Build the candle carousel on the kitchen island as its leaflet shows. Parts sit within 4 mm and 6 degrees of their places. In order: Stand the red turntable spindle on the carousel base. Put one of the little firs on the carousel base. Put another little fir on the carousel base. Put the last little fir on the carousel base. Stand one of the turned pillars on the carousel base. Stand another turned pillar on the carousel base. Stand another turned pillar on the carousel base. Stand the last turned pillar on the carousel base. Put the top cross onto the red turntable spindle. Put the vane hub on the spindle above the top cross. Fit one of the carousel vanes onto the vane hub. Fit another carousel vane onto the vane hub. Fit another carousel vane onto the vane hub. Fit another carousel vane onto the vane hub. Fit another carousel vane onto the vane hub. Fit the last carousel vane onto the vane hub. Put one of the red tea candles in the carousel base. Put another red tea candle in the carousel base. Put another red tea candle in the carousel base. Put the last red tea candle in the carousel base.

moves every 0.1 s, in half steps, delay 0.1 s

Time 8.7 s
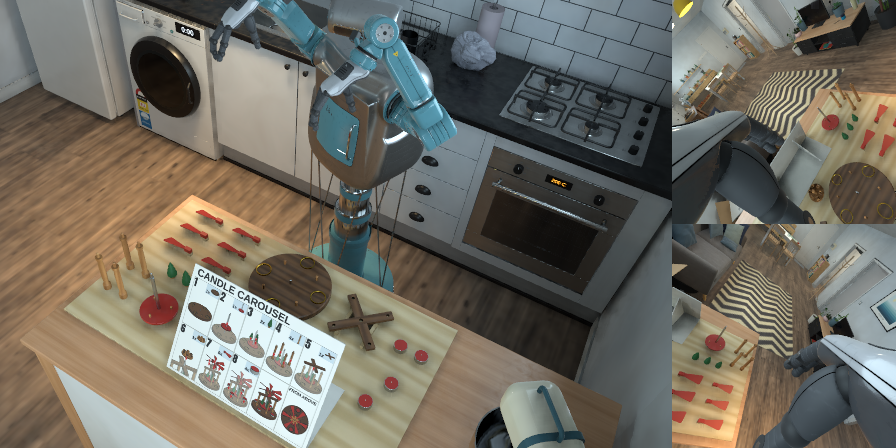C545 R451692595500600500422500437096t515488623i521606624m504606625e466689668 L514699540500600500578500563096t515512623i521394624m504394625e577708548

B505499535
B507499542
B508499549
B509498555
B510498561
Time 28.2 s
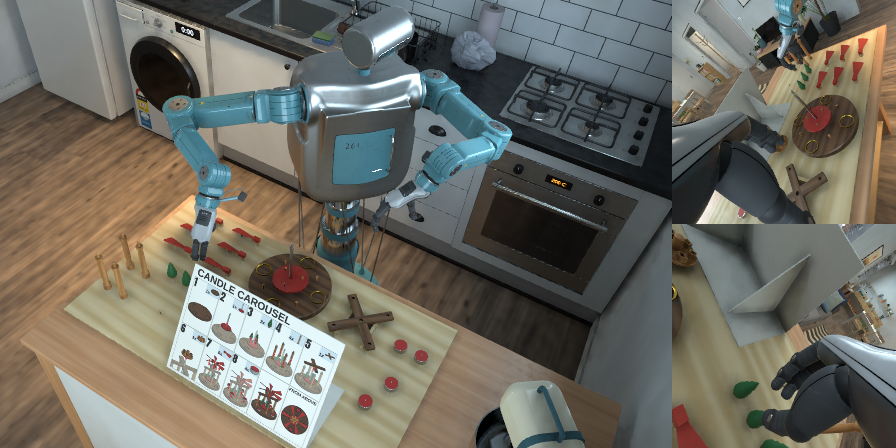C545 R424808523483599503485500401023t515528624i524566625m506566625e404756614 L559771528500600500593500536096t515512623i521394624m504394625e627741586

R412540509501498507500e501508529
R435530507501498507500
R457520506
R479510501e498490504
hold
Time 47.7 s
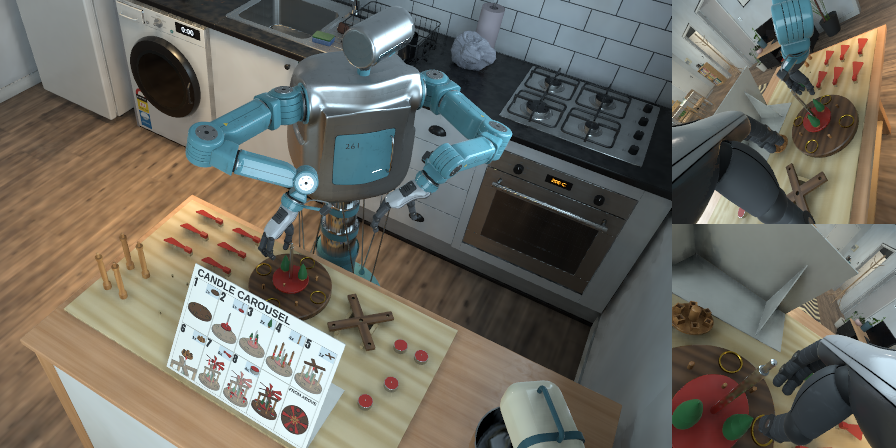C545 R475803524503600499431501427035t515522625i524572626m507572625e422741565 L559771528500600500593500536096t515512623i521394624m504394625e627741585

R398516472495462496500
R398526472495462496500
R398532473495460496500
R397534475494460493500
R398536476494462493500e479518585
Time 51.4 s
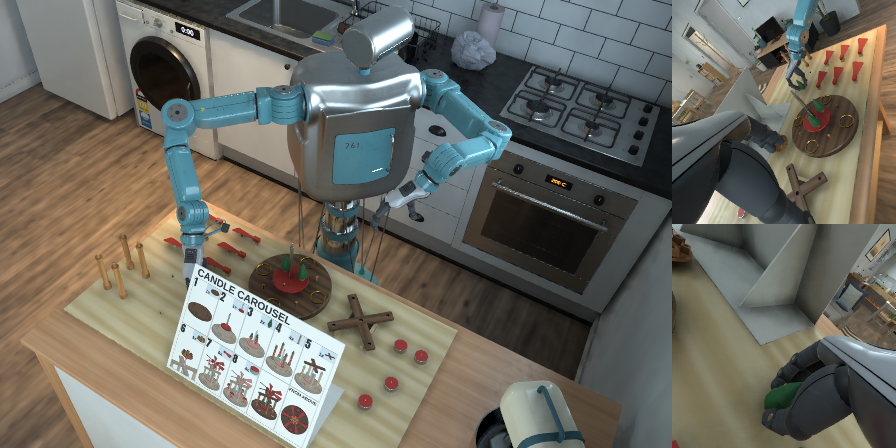C545 R429833512514599498486500401022t515529624i524565625m506566625e406749597 L559771528500600500593500536096t515512623i521394624m504394625e627741586

Rt501510498
hold
R500496500
R500482500
R504464500
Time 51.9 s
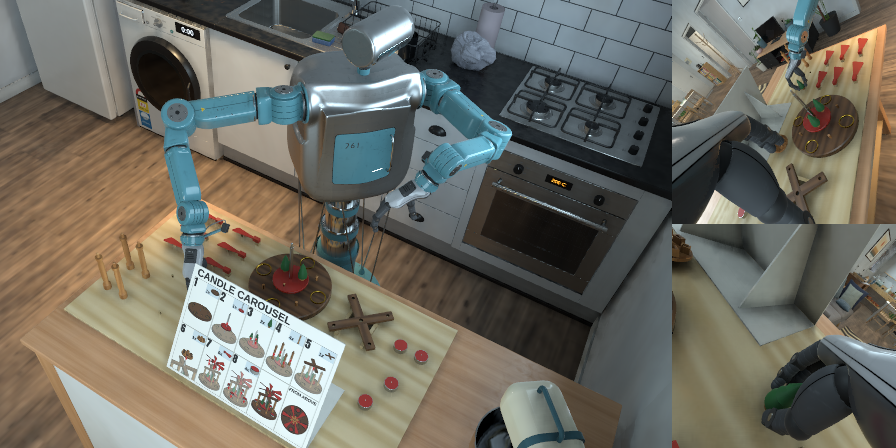C545 R429832512514599498486500401022t515529625i523565625m506566625e406749597 L559771528500600500593500536096t515512623i521394624m504394625e627741586

R520450501500494500500
R540444499500488500500
R569446500501480498500
R591452499501476498500
R605460499500472500500
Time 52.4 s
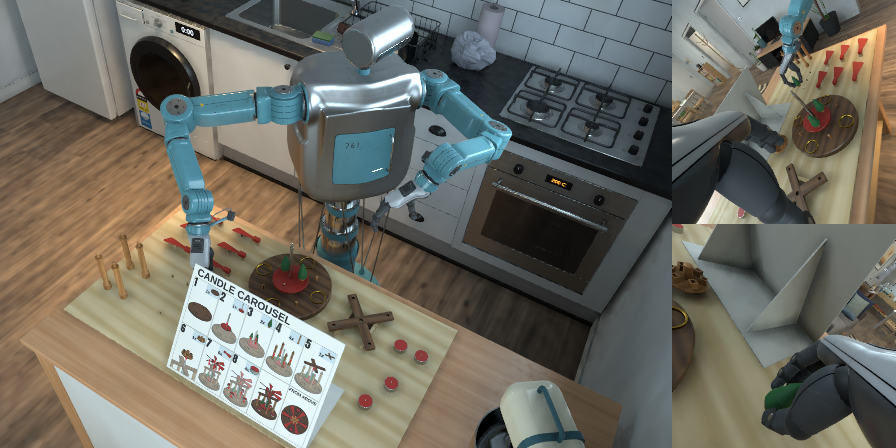C545 R442818512514599500499500400022t515529625i523565625m506566625e405748599 L559771528500600500593500536096t515512623i521394624m504394625e627741586

R612464498500470500500
R614470499500470500500
R613476501500472500500
R612484502501472498500
R607492504499474497500t500510497i500495499
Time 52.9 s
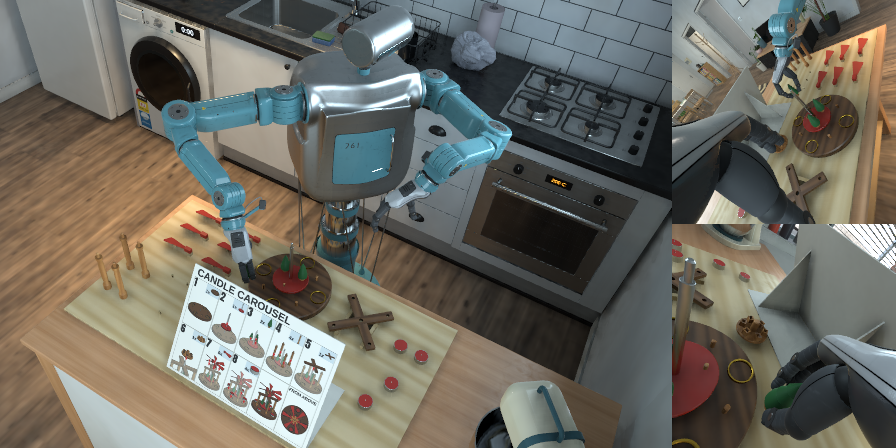C545 R469811512513599503522500403022t515529625i523565625m506566625e410746585 L559771528500600500593500536096t515512623i521394624m504394625e627741586

R589508505498478499500
R569520504500482500500
R539530501501488498500
R515532501
R504522502500500500500
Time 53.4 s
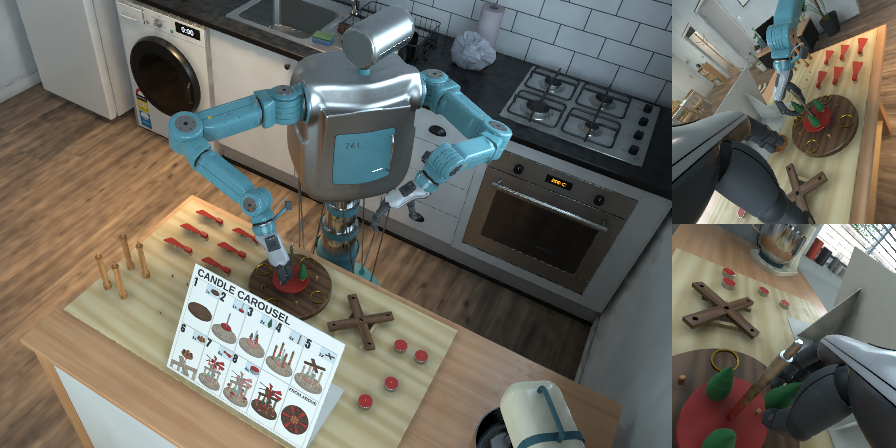C545 R487815513513599505538500407021t515529624i524564625m506566625e415746575 L559771528500600500593500536096t515512623i521394624m504394625e627741586

hold
hold
hold
R498502499
R499506502496500503500
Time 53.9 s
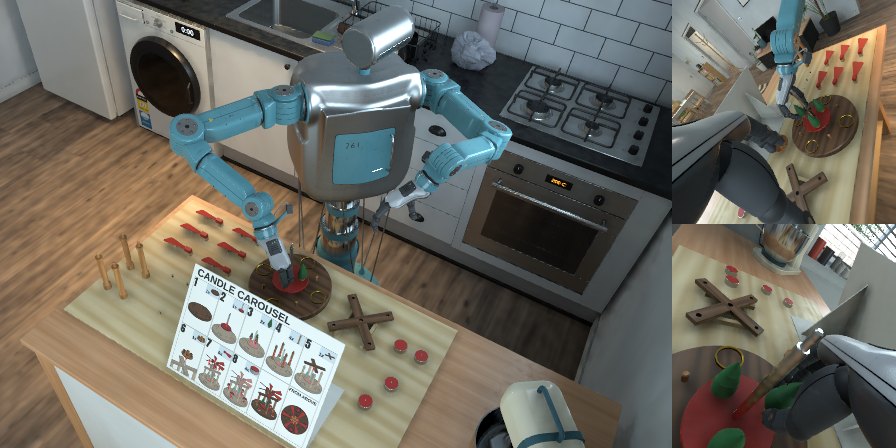C545 R487817513513599505538500407021t515529624i524564625m506566625e416746574 L559771528500600500593500536096t515512623i521394624m504394625e627741586

R501510503495500506500
R503512504
R502510501
R500510500
R500510500
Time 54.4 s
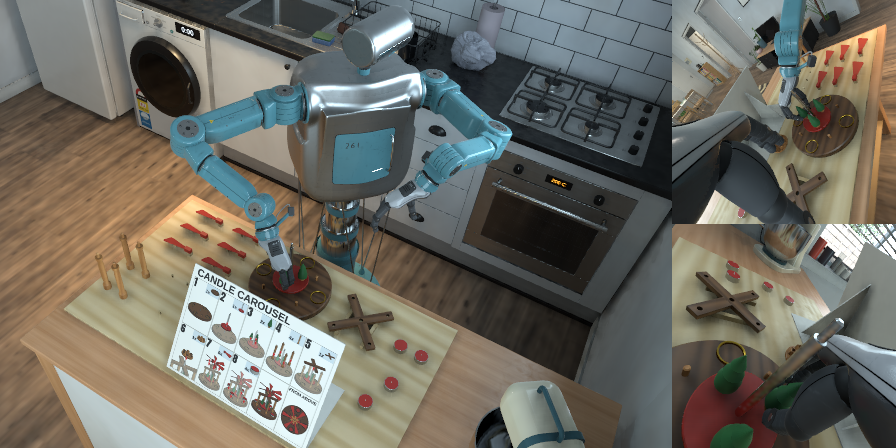C545 R487820513510599503538499407021t515529624i524564625m506566625e416747573 L559771528500600500593500536096t515512623i521394624m504394625e627741586

R500510500
R500510500e503496495
R500508500
hold
hold
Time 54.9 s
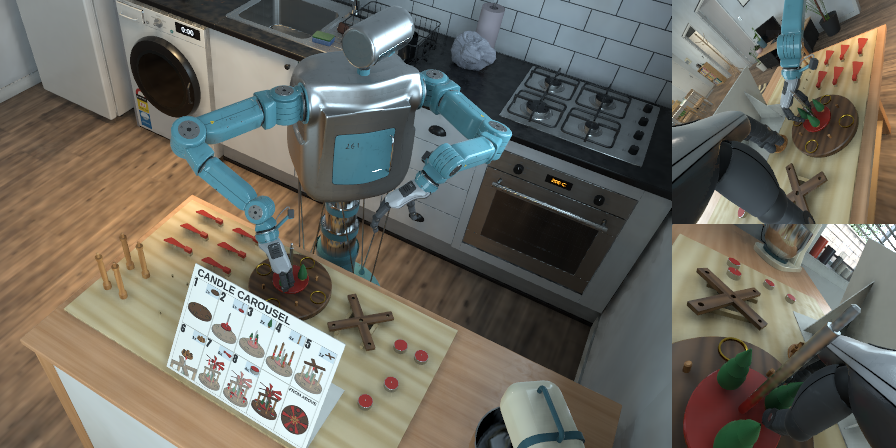C545 R487822513510599503538499407021t515529624i524564625m506566625e417747573 L559771528500600500593500536096t515512623i521394624m504394625e627741586

hold
Rt500507498i499496499m500497499
Rt500502500i500499500m500499500
Rt500499500i500501500m500501500
Rt500499500i500502500m500501500
Rt500498500i500502500m500502500
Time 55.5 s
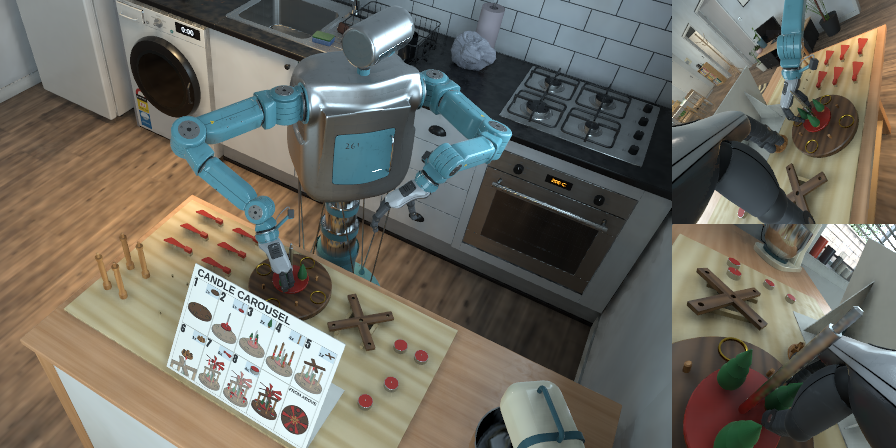C545 R487822513510599503538499407024t515527624i524565625m506567625e417747573 L559771528500600500593500536096t515512623i521394624m504394625e627741585

Rt500498500i500503500m500503500
Rt500496500i500504500m500504500
Rm500502500
Rm500501500
hold
hold
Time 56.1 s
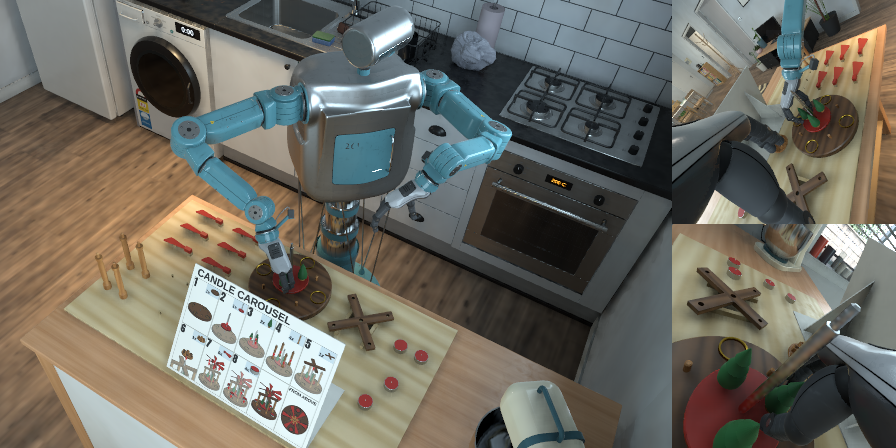C545 R487822513510599503538499407033t515523624i524570625m506571625e417747573 L559771528500600500593500536096t515512623i521394624m504394625e627741585

hold
R500480500t500504500i499497500m500497500
R500458500t501504500i499499500m500499500
R500438500t501508498i499497499m500497499
R496432500t500501500i500499500m500499500
R477432502499506502500t500503500i500498500m500498500
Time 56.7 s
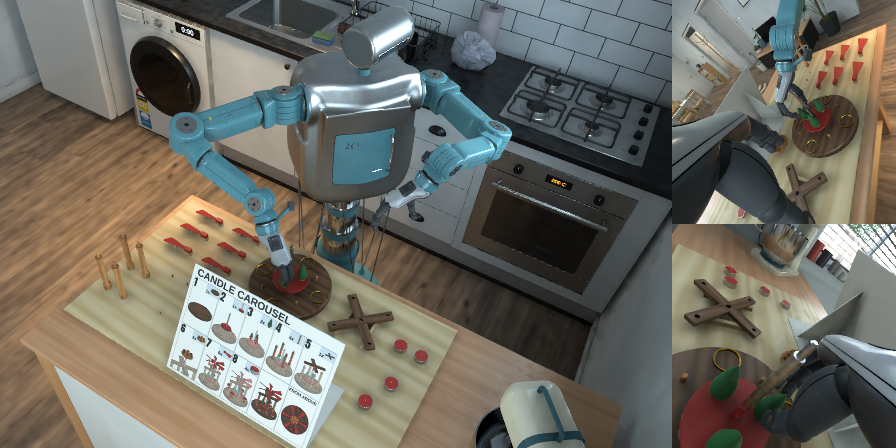C545 R487810513510599503538499407024t515529623i523567625m506568625e415745576 L559771528500600500593500536096t515512623i521394624m504394625e627741585

R450440503499514502500t500498501i500500501
R419452503499520502500t500501500
R392464504501526503500t500505499i500497499m500497499
R379474502501530503500t500499500i500498500m500499500
R377482501500530504500t500499500
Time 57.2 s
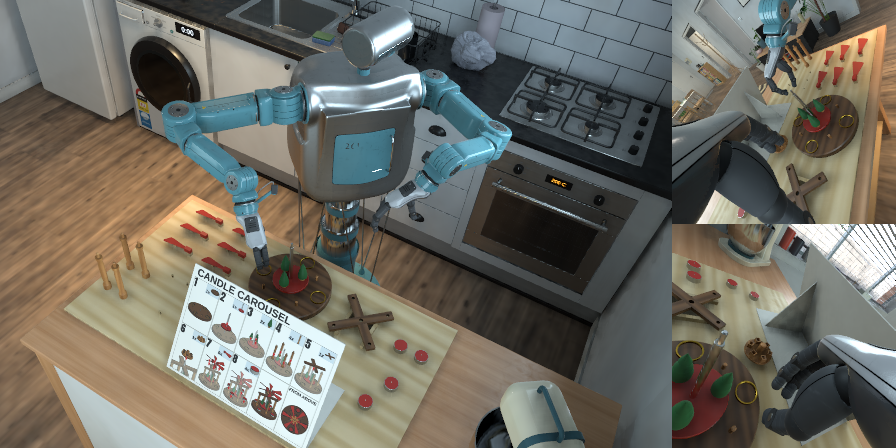C545 R464798514509600500519499402020t515531624i523565625m506565625e407746592 L559771528500600500593500536096t515512623i521394624m504394625e627741586

R377486501500530504500e486518566
R376486501500530504500e488518558
R376486501501530503500e493512548
R376486501501530503500e495512542
R378482500500528504500e497510534
